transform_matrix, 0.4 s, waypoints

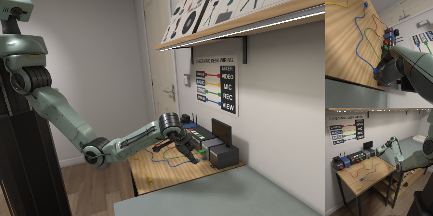R 673 247 68, 40 23 -89, -46 89 1, 5, tips 19 40 149, 21 74 151, 9 54 76, -13 52 67. Base. Camera 939 -498 504, -45 86 -24, 89 44 -10
matrix: -0.789 -0.463 0.404 0.673 -0.405 0.886 0.226 0.247 -0.463 0.014 -0.886 0.068; gripper: 0.005; thumb: 0.019 0.040 0.149; index: 0.021 0.074 0.151; middle: 0.009 0.054 0.076; ring: -0.013 0.052 0.067
base: 0.000 0.000 0.000

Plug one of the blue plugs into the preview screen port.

matrix: -0.668 -0.663 0.338 0.703 -0.582 0.749 0.317 0.275 -0.463 0.015 -0.886 0.061; gripper: 0.000; thumb: 0.021 0.057 0.144; index: 0.023 0.057 0.145
